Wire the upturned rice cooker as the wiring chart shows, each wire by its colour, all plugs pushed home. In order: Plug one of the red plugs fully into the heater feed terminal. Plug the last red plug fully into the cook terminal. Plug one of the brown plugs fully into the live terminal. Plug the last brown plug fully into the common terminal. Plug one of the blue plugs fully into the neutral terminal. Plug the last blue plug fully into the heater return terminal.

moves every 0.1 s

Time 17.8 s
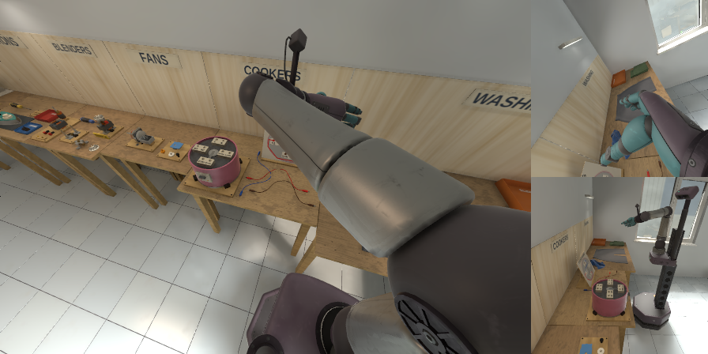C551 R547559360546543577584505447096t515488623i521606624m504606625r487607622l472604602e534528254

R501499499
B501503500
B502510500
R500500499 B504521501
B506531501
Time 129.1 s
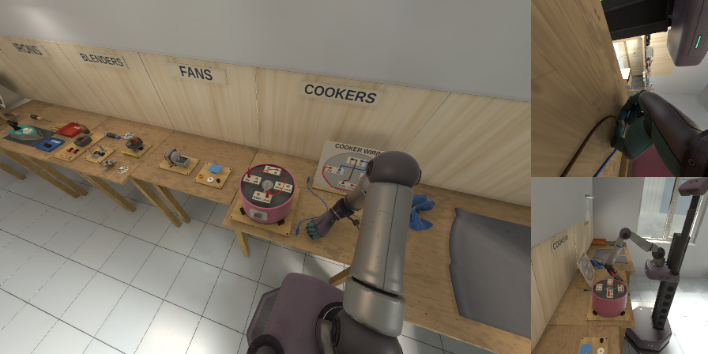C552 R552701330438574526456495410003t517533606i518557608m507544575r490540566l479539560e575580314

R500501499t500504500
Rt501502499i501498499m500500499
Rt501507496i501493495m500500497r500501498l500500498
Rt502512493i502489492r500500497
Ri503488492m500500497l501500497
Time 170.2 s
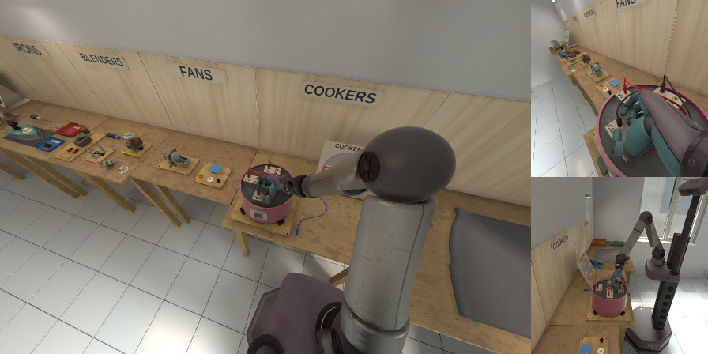C552 R492651349433571478467498595016t517526607i517569607m506544574r490540563l478539558e545543289

R514458510r500500502
R518451512i500499500r500500502l500500501
R523445514501500499500i500499500r500500502
R526443516503500499500
R531445515507502497500l501500501
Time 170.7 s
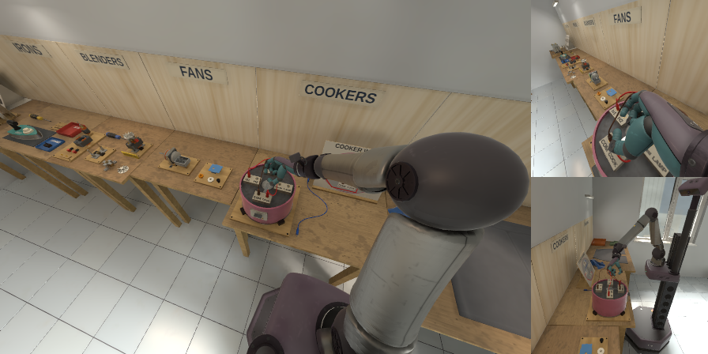C552 R500631355434572479467497594014t517526607i517567607m506544574r490540566l478539559e547537278

R535450514512503494500
R538461510516504491500
R538475505518504488500
R536493499517505486500i500499501
R535505496516505484500
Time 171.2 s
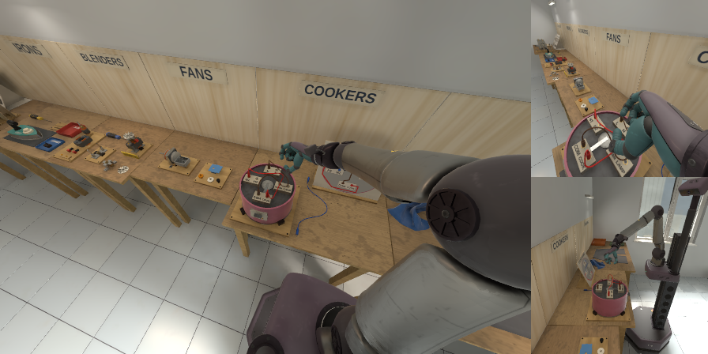C552 R515620360445583500471481594014t517526607i517568608m506544574r490540566l479539560e548532265

R533518492514505482500i500499500
R531526490512505481500
R529533488510505480500
R527537487508504481500
R524539487506503482500
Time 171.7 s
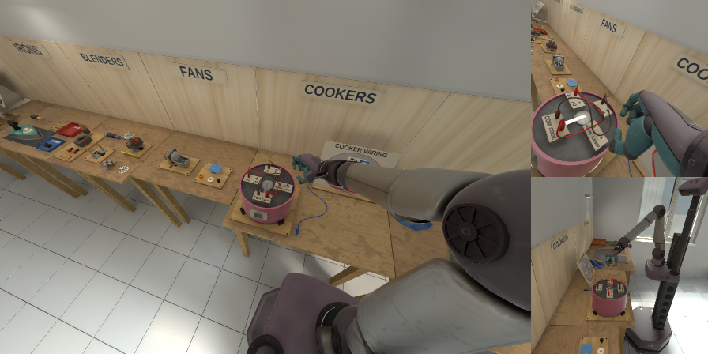C552 R529632357469593518471473592014t517526607i517567608m506544574r490540566l479539560e548531261

R521539487504502483500
R518539487503502484500
R516538487502502484500
R515540487501502484500
R515541487501501484500e484509525
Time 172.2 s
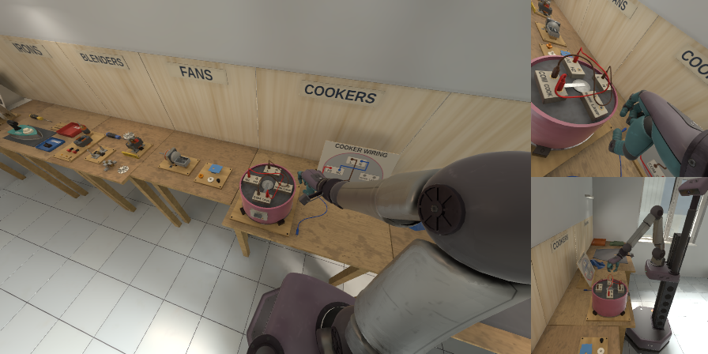C552 R536649352491597522468476592014t517526607i517567608m506544574r490540566l479539560e547532266

R516546486500501484500e478513532
R516550485499501483500e471518539
R516554485498501483500e466524545
R516556485498501482500
R515557485497500482500
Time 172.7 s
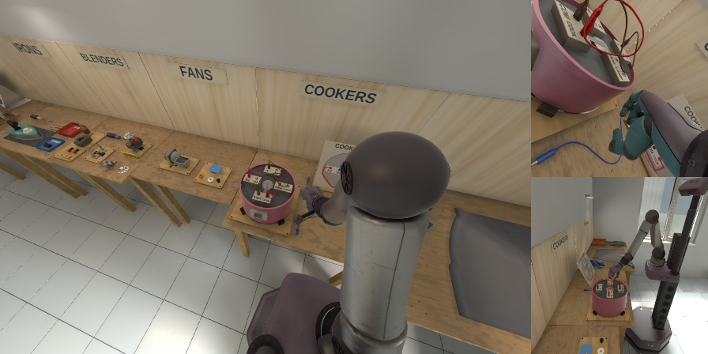C552 R544670347514597520465486593014t517526607i517567608m506544574r490540566l479539560e536540282

R513556486496500483500
R510551488496500485500
R508544490496499487500
R505533493497499490500
R503523496498499492500
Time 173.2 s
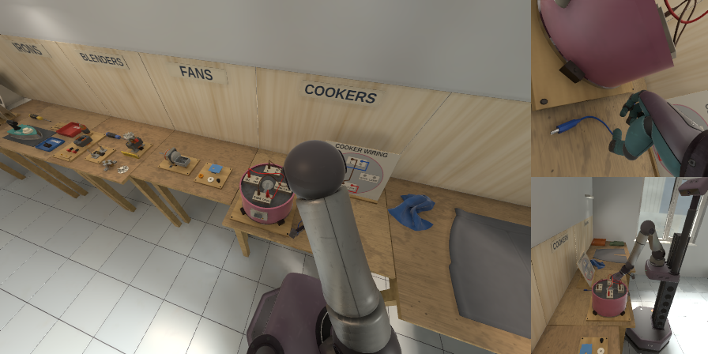C551 R550688343533593514463498593014t517526607i517567608m506544574r490540566l479539560e522555298

R501513498
R500506498499500498500
hold
hold
hold
R500503500
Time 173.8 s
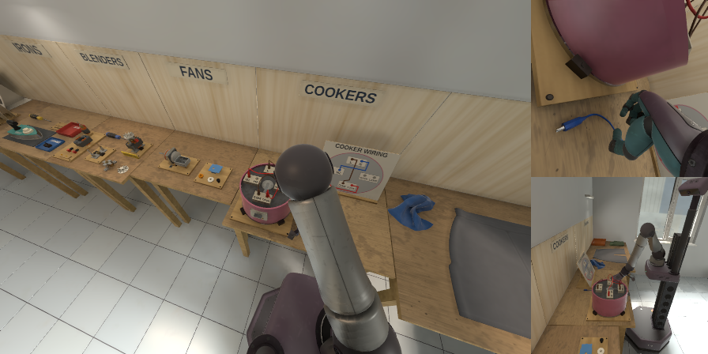C552 R548692342535593514462501593014t517526607i517567608m506544574r490540566l479539560e516560300

R499508500
R498513501501499500500
R498516501
R498515500
R500513499t500505500i500495500
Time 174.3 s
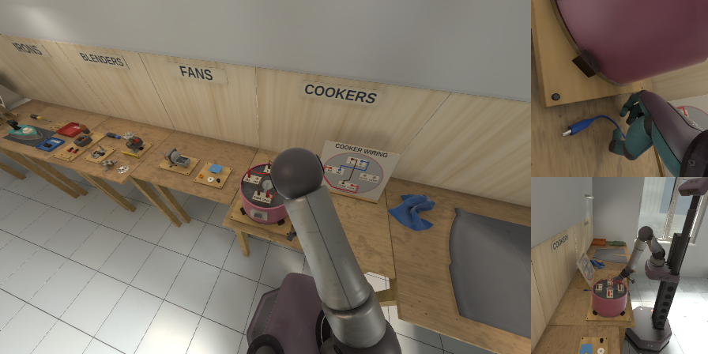C551 R550696343535593514462500593014t517527607i517567608m506544574r490540566l479539560e516564304

R500509499
R500506499i501495500
Ri501495500
Rt501501500i501495500
Rt500502499i500495500
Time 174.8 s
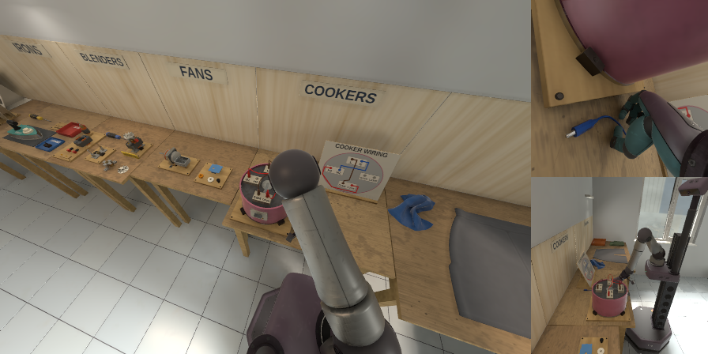C552 R547699343535593515462500592005t517532607i519559608m506544574r490540566l479539560e514568305

R501502498t500503500i500495501
Rt500504500i500495501
hold
Rt500503500i500495500
R501502497499500500500t500503500
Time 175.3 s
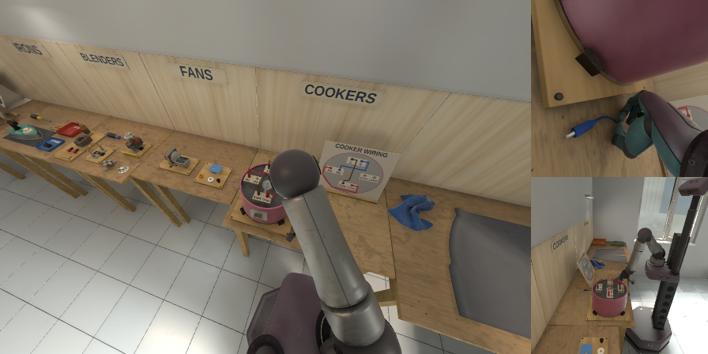C552 R547699343535593515462499592000t517536606i519554607m506544574r490540566l479539560e514568305

hold
Rt500503500
Rt500504500
hold
R502498495t500504500e497500498
R503491490t501502498i501497499r500500499l500500499
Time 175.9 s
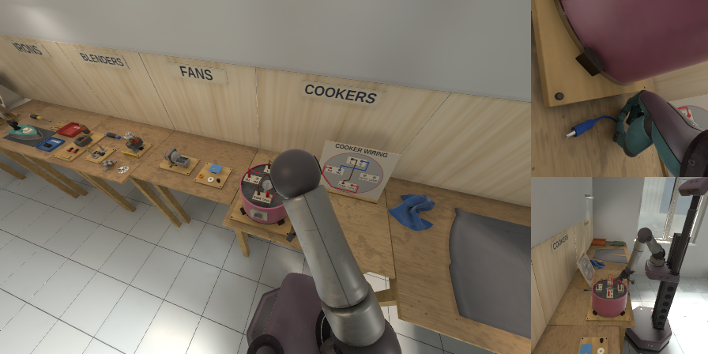C552 R547699343535593515462500592000t517540607i519553608m506544574r490540566l479539560e514568305

R507483483t501506496i501493497m500500497r500500497l500500497
R510478477t502508494i502491495
R519478471t501506497i501495498m500500497r500500497
R529482467500498500500t501505497i501496498m500500497r500500497l501500498
R540487465500495500500m500500497l501501498
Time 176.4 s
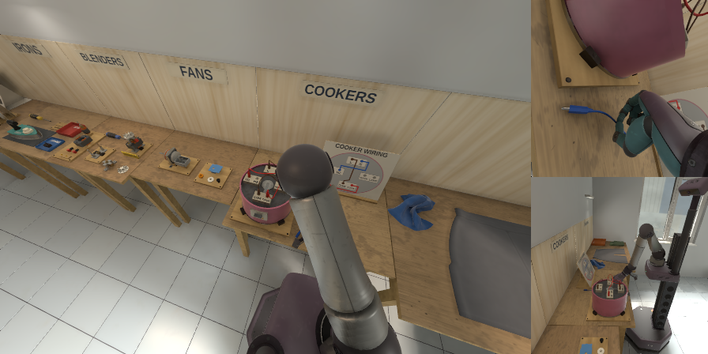C551 R555690334535593514462500592000t517540607i519552608m506544570r490540562l479539556e520559302

R548492464500492500500m500500497r500500497l501501498e543503519
R551496464500488500500t501506497m500500497r500500497l500500498e550511524
R552498466500485500500t501505497m500500497l500500498e555516525
R552500469500483501500m500500497r500501498l500500498e560519523
R553500471500482501500i501495497r499501498e561520520
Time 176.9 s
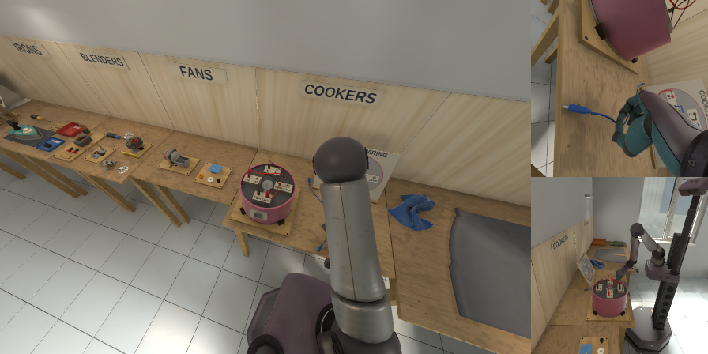C552 R573690321532592521446500584000t517540607i519552608m506544565r491540559l479540553e538564310

R554501473500481501500t501507496i501494497m500501498l500501498
R556501475499481500500t501506496i501495497r499501498
R558502477499481500500t500505497
R560502478499483500500r500501499e555525505
R560503478500487500500r500501500e553526502
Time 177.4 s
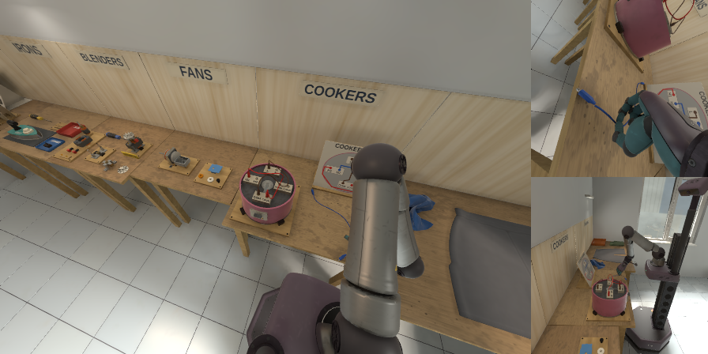C551 R599690310526593527427500569000t518540607i520552608m506545563r490542556l478541551e566573314

R558505479500491500500e550526499
R552508481500495500500t500505497e545525496
R545511484
R536514487
R528516490
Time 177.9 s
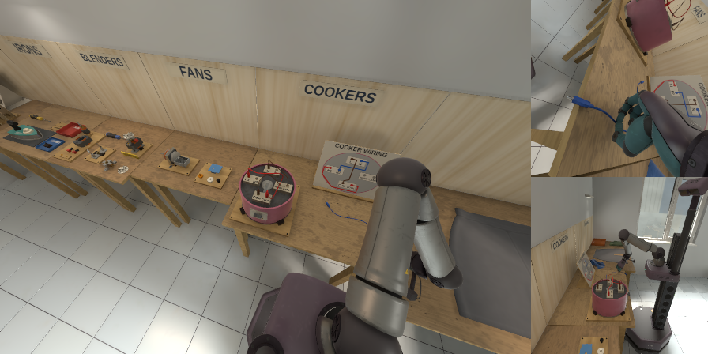C551 R620693302523593529422500562000t518540607i520552608m506545563r490542557l478541551e584583312

R519515493
R510510496500500500500
hold
R501501499
hold
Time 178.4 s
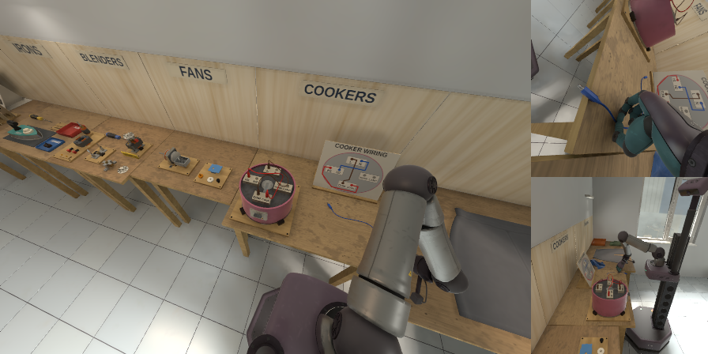C551 R625697301523593529422500562000t518540607i520552608m506545563r490542557l478541551e589587311

hold
hold
hold
hold
R499500500
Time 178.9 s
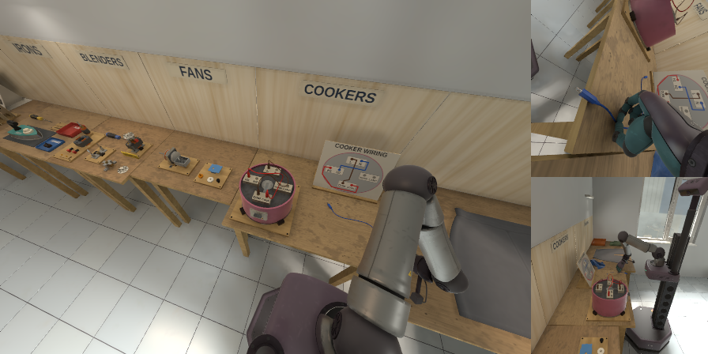C551 R625697301523593529422500562000t518540607i520552608m506545563r490542557l478541551e589587311

hold
hold
hold
hold
hold
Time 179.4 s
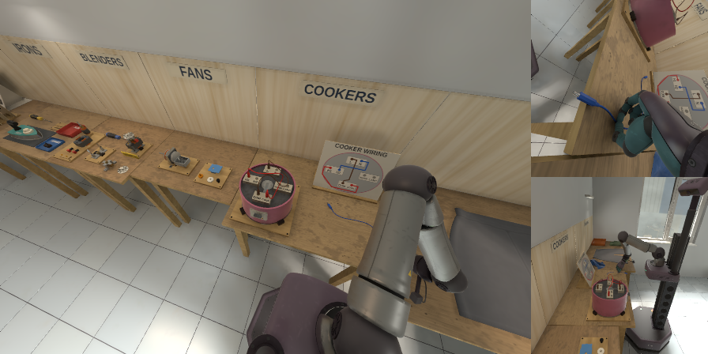C551 R625697301523593529422500562000t518540607i520552608m506545563r490542557l478541551e589587312

hold
hold
hold
hold
hold
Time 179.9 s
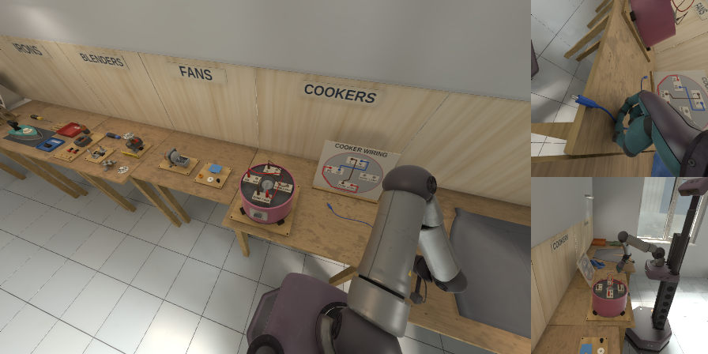C551 R625697301523593529422500562000t518540607i520552608m506545563r490542557l478541551e589587312

hold
hold
hold
hold
hold
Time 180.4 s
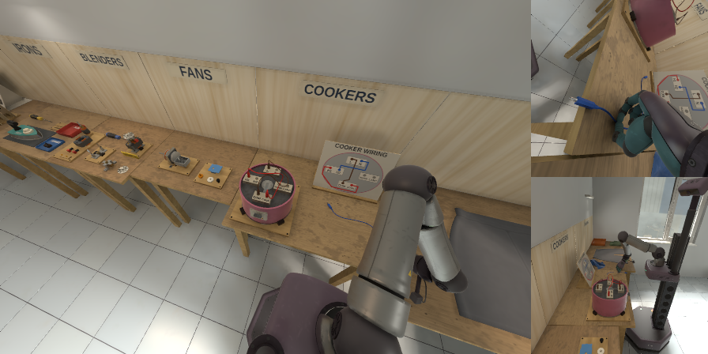C551 R625697301523593529422500562000t518540607i520552608m506545563r490542557l478541551e589587312

hold
R501499505
R502499511
R503499519
R503500522
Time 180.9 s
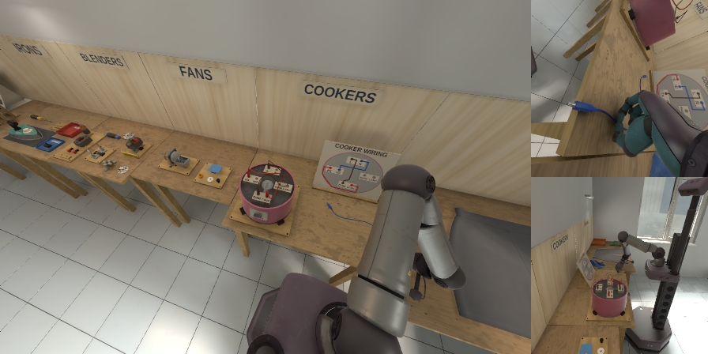C551 R625697304523593529422500562000t518540607i520552608m506545563r490542557l478541551e588587312

R503500521
R502499518i499496498
R501498511t500501498i499500499m500499503r500500502l500499501
Rt500493499i498509500m500500506r500499504l501499503
R500498501t500488500i498515500m500499509r500498508l501498507
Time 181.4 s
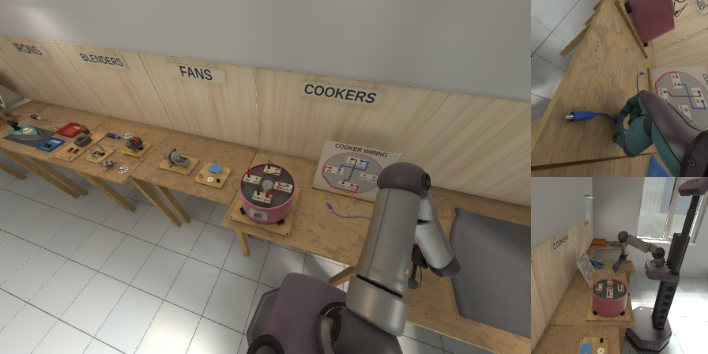C551 R626697311523593529422500562000t517539606i519553607m506544566r490542558l478540552e586586313

R500498500t500488501l500499505
R498494501502497500500i499508500m500501503
R495490503503495500500t500497500m500500502r500500502l500500502
R489485510505491499500m500500502e492493501
R481483517507487499500r500500501e486491503
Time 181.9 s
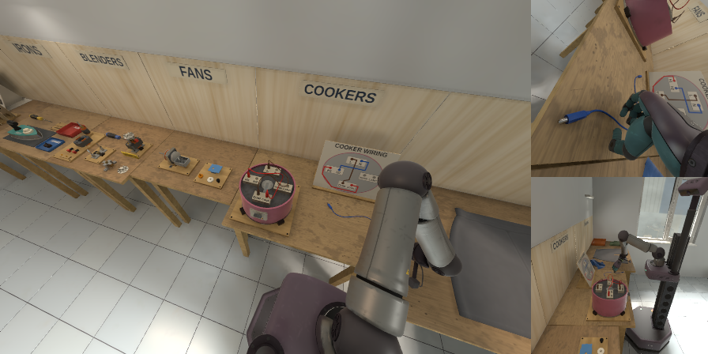C551 R625694312522592533419499559013t517527607i517567608m506544573r490540565l478539558e585584313

R473483526509484499500l500500501
R467485533510482499500
R463487539510481499500
R461488541510481499500
R460490543510481499500
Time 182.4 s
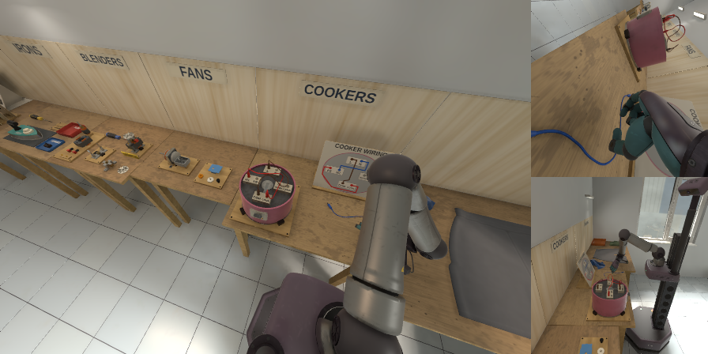C552 R611692328513586549407494535013t517527607i517567608m506544574r490540566l478539559e576583315

R459491543511481499500e475496506
R459494543511481499500
R459496543511481499500
R461498542511481499500
R463500540511481499500
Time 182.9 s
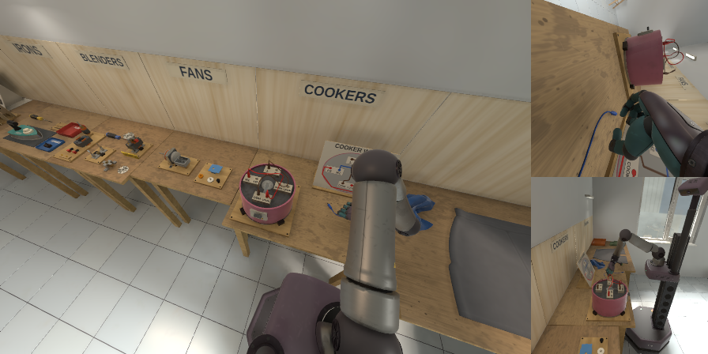C552 R594689347499577563401492507013t517527607i517567608m506544574r490540566l478539559e566582317

R467503536510481499500
R471506530510483499500
R479509521508486499500
R487510512506490500500
R495508506504494500500
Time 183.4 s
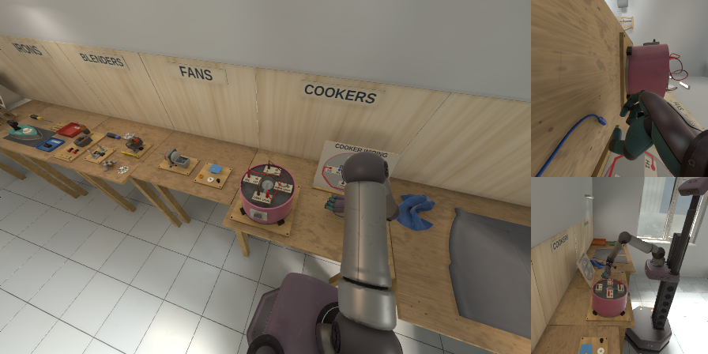C552 R579689360484569570402494483013t517527607i517567608m506544574r490540566l478539559e560584321

R498504502502497500500
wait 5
R501499499
hold
hold
R502504498498499500500
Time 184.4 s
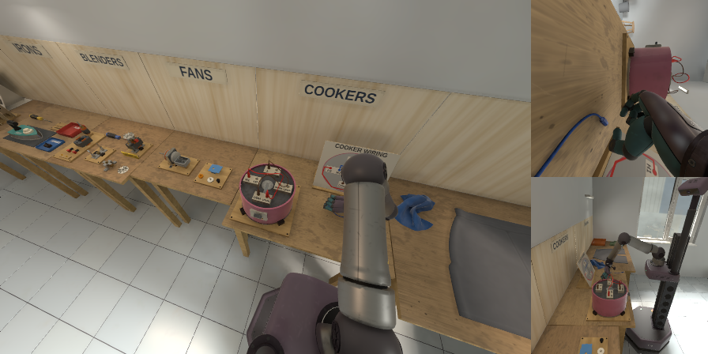C552 R582693360483568571402495481013t517527607i517567608m506544574r490540566l478539559e564588320

R502508498496499499500
R502514497494499499500
R502516498493499498500
R501517497495499499500
R501514498t500505500i500495500e499513504
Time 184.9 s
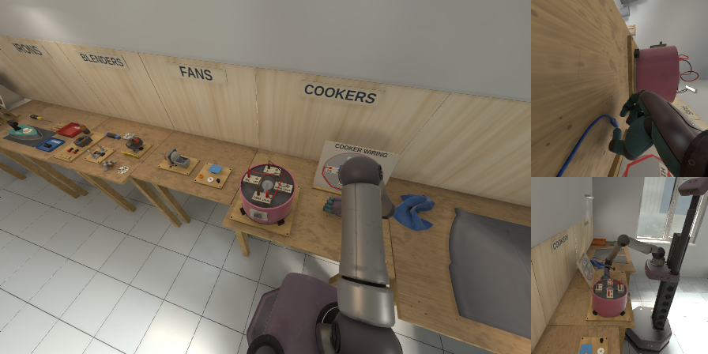C552 R583699359483574565402495480013t517527607i517567608m506544574r490540566l478539559e564592322

R500509499
R500505499i500495500
R500502499t500502500i501495500
Ri501495500
Rt500501500i501495500
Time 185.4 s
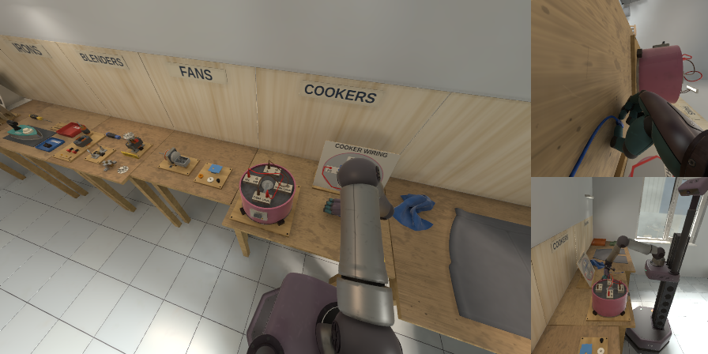C552 R583701359483574565402495480004t517532606i519559608m506544574r490540566l478539559e564594322

R500500499t500502500i500495500
Rt500503500i500495500
Rt501500500i500499500
Rt501504497i501495496m500500499r500500499l501500499
R500501500t502510494i502490493m500500497r500500497l501500497
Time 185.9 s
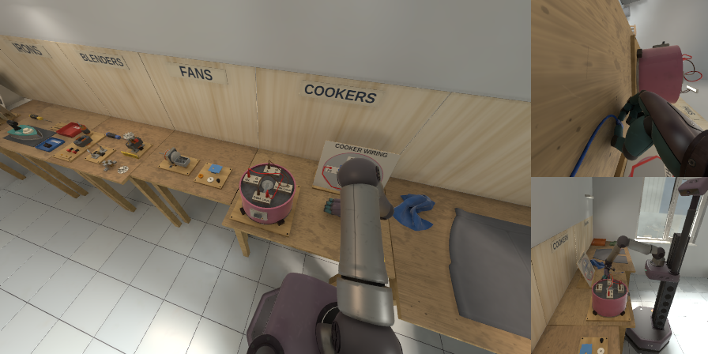C552 R583701359483574565402495480001t517534606i519556608m506544574r490540565l479539559e564594323

Rt502513493i503487492
Rt501511495i502489493m500500497r500500497
Rt502512494i503488492m500500497r500500497l501501498
Rm500500497l501501498
R500498500498501501500m500500497r500500497l501501498
R500493501495503502500t501512494m500500497r500500497l500500498
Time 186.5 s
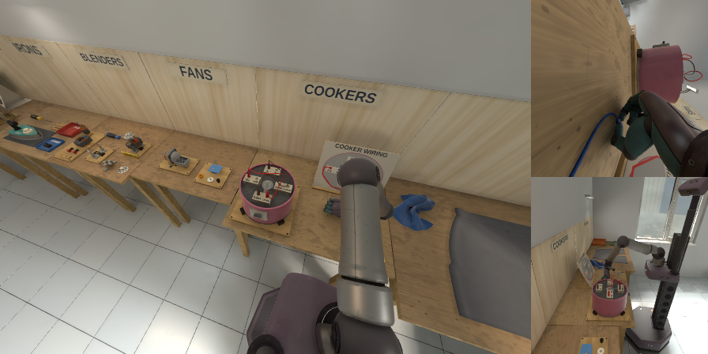C552 R583701359483574565402495480001t518534606i518556608m506544568r490540561l479540555e564594323

R497487506492505505500
R492481512489508507500t500508496i502491495m500500497r500501497l500500498
R487478518486510508500t499504498i501494497m500500497l500501498
R482477522484512509500
R479475524483512509500t500504498m500501498r500501499
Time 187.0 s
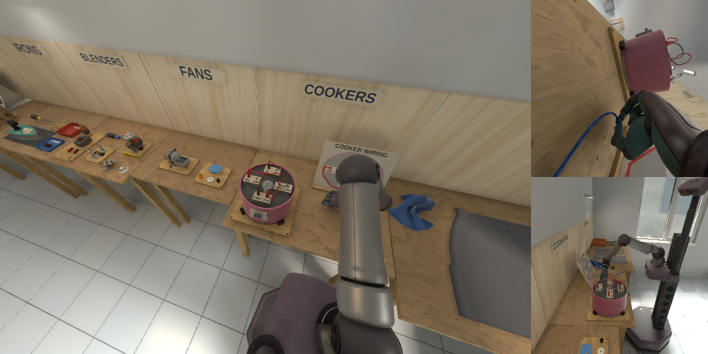C552 R579694364482582554402483493001t518534606i518557608m507544564r490541557l479541552e561590321

R477475525482512510500l500501499
R475474526482512510500
R474474525482513510500r499501499
R473474525483513509500
R472474523483513509500
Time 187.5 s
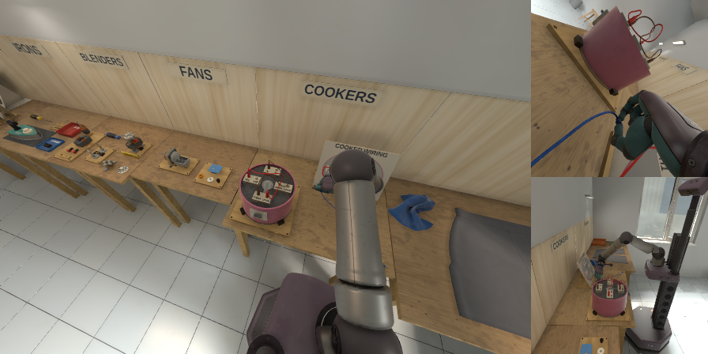C552 R565682375478591535405471515001t518534606i518556608m507545563r490542556l478542551e551582321

R471474522483512509500
R470474521482513509500
R469474519482513510500
R469474518482513510500
R468474516483513509500
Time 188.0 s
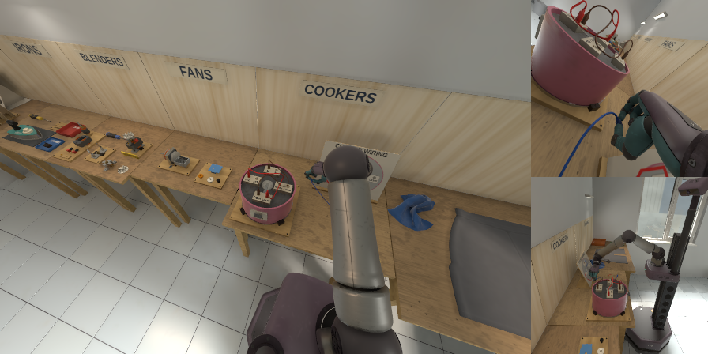C551 R555671383471594515415467541001t518534606i518556608m507545563r490542556l478542551e548576319

R468475514483513509500e483493496
R468475512483513509500
R468475510482513509500
R467476508482513509500
R467476506482514509500
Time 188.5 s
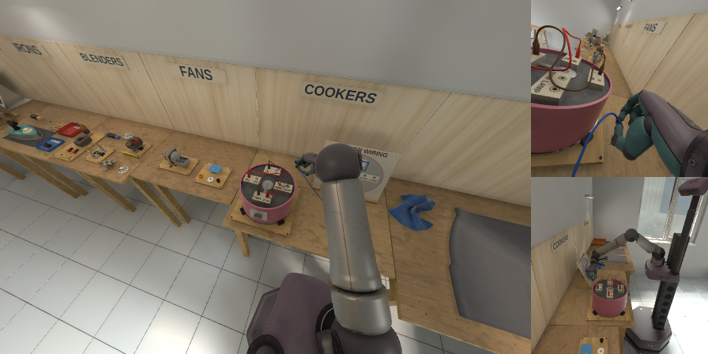C552 R539662388460592497428470563001t518534606i518556608m507545563r490542556l478542551e539574316

R467477504483514509500
R468477502483514509500
R468479499483514509500
R469480497483514509500
R469482495483514510500
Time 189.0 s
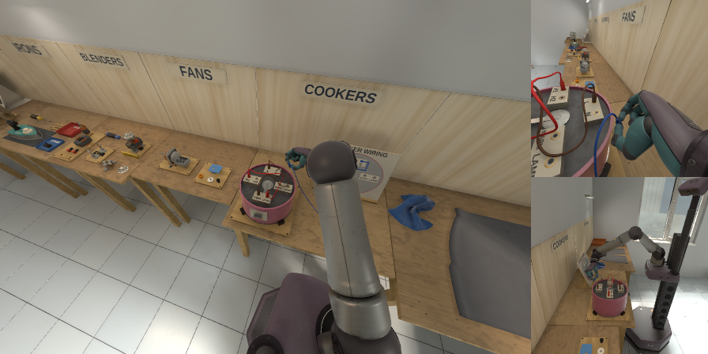C552 R524653388447583485446481582001t518534606i518556608m507545563r490542556l478542551e533568312

R471483493483514510500t499503498i501494496r500501500
R473486491483514510500
R475490490484514509500
R480495491485513509500
R486500492488510507500
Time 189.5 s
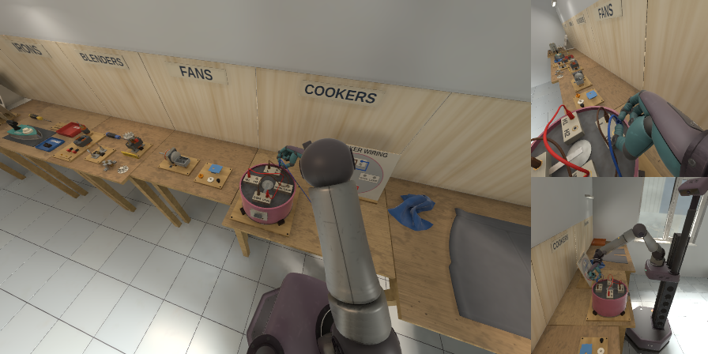C552 R513648385433571478465496594001t517535606i518557608m507545563r490543556l478542551e529563307

R493503494491507505500
R497502497495504503500
hold
R500500498
hold
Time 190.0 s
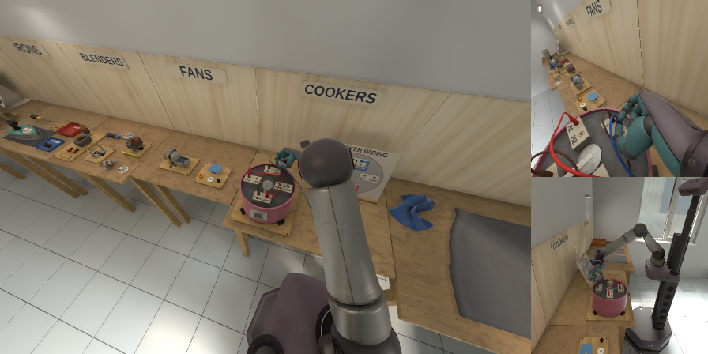C552 R511648384428565477471502596001t517535606i518557608m507545563r490543556l478542551e528563307

hold
Rt501506498i501493497
hold
hold
R501501499500500499500
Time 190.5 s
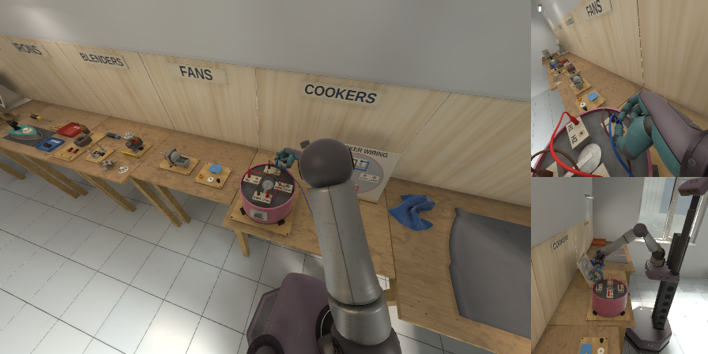C552 R511648384428566477471502596001t517534606i518556609m507545563r490543556l478542551e528563307

R501503499t501507497i502492496
R501505498
R500506498500500499500
R500505498
R500504499
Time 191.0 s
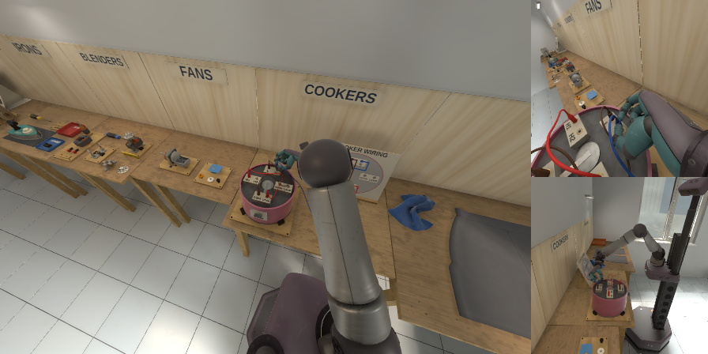C552 R511651384429566477471503596001t518534606i520556609m507545563r490543556l478542551e528563307

R501503499
R501502499
hold
R500501498t501509496i501491494
Rt501510496i501490494
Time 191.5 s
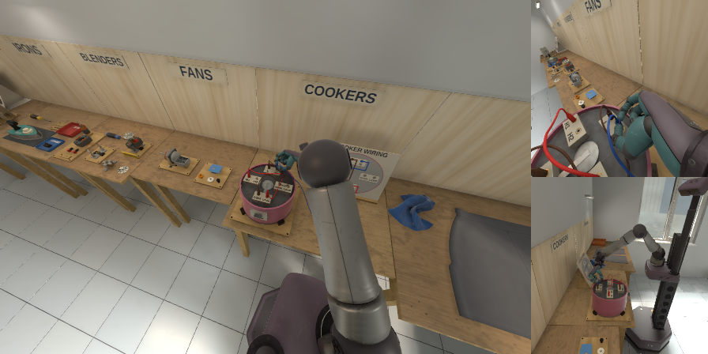C552 R511651384429567477471503596001t518534606i520556609m507545563r490543556l478542551e528564308

Rt501511495i501488493
Rt501513494i501487492
Rt501514493i501486491
Rt501515492
R500502498i502485490
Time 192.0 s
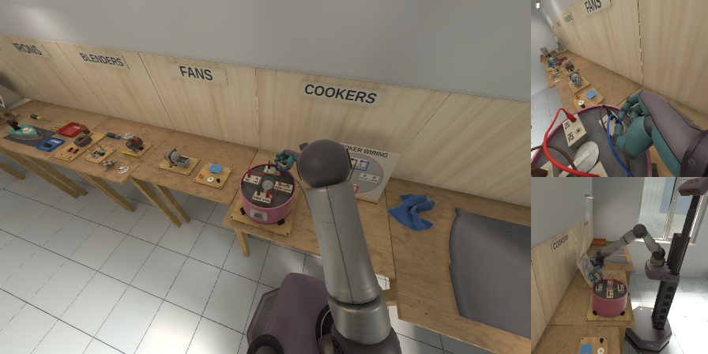C552 R511651384429567477471503596001t518535606i520556609m507545563r490543556l478542551e528564308

hold
R501503498
R501504498
R501505498
hold
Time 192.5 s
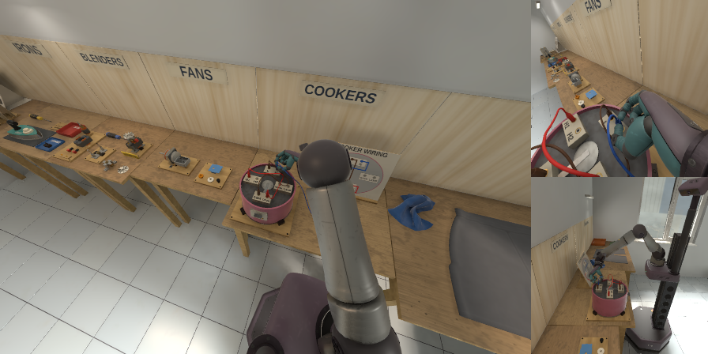C552 R511652384429566477471502596001t518535606i519556609m507545563r490543556l478542551e528564308

R500505498
hold
R500503498
hold
hold
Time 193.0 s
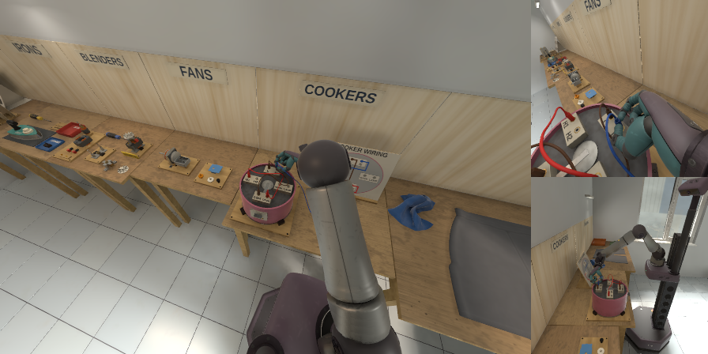C552 R511653384429567477471503596001t518535606i519556609m507545563r490543556l478542551e528565309

hold
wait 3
R501500498
Rt501511494i501490493m500499502r500499502l500499501
R501499498t500504498i500499497m500500506r501496504l501498505
Rt500498500i499505499m500499510r500498508l500499506
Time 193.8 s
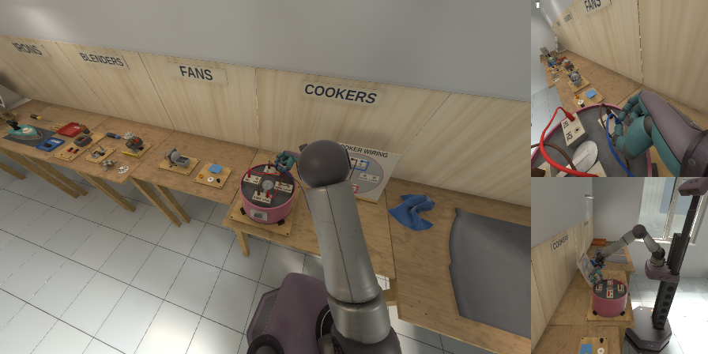C552 R511653384429567477471503596001t517535606i518557608m507544565r490542558l478541552e528565308

Rt500497500i499505499r500499507l501498507
Ri499505500r500500505
Ri500502500m500500502
Rr500500502l500500501
Rm500500501r500500501
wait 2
R498496499
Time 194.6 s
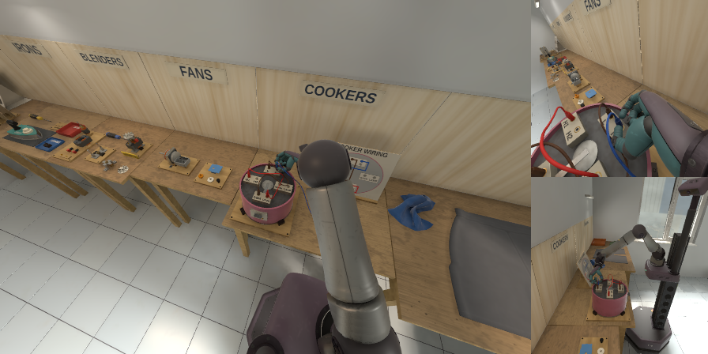C552 R511653384429567477471503596006t517532606i518562608m507544574r490540566l479539559e528565308

R497494499
R497493499
hold
R500498498
hold
hold
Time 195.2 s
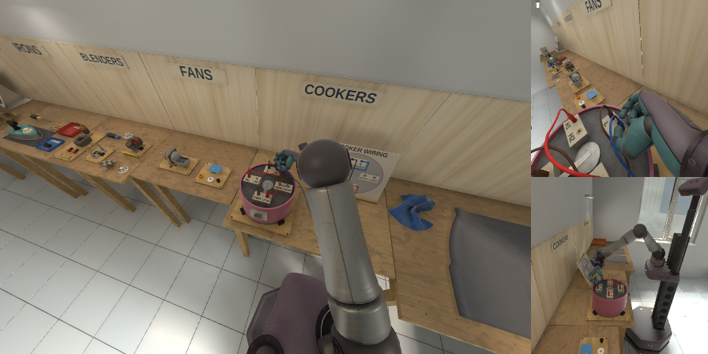C552 R510651384429567477471503596006t517532606i518562608m507544574r490540566l479539559e528564307

hold
Rt500505500i500495500
hold
hold
Rt500497500i500498500
Rt501508495i502490494m500500499r500500499l500500499
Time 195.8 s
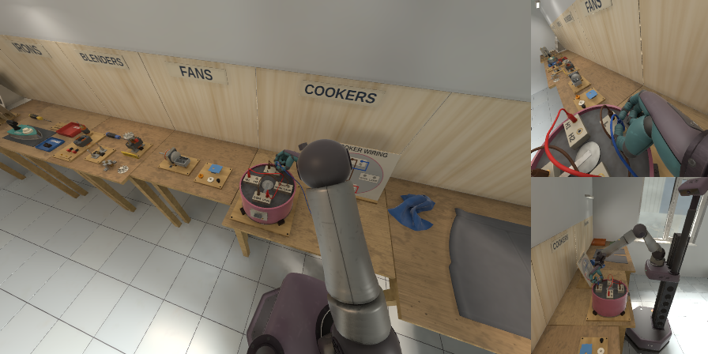C552 R510651384429567477471503596002t517534606i518558608m507544574r490540566l479539559e528564307

Rt503518488i504481487m500500497r500500497l501500497
Rt504527482i506476481
R501499499t504526482m500500497r500500497
Rt504526481m500500497r500500497l501500497
Rt504527480i506475479m500500497
